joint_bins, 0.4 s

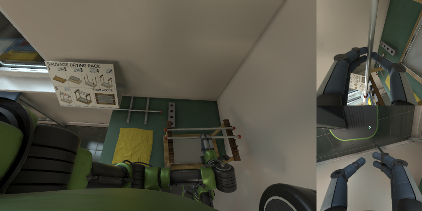R joints 0 -30 78 0 -84 0, 104 -221 750, 7 0 -100, 100 0 7, 16, tips 0 -18 145, 12 16 146, -12 16 146. L joints -78 10 95 -31 -104 83, 354 -171 1123, 91 21 -34, -34 -7 -94, 6, tips 0 12 144, 12 -11 146, -12 -10 147. Torso joints 836. Base. Camera 96 12 1825, 49 10 -86, 20 -98 0

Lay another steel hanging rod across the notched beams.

128 128 128 128 128 128 32 128 128 128 128 128 128 128 128 128 128 126 119 128 138 134 0 128 137 134 128 121 132 128 120 132 128 128 128 128
